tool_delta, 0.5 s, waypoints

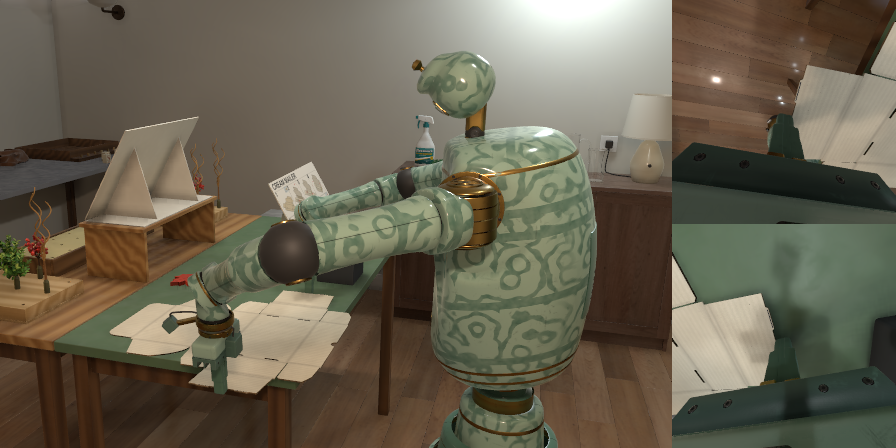R -62 627 1694, -2 99 -10, 27 11 96, 0. L -209 624 1147, 3 99 11, 27 -11 96, 0. Base. Camera 646, 0 25 97, 100 -2 0

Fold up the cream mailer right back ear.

R511500482490500502500 L504492484509500501501 B500500500
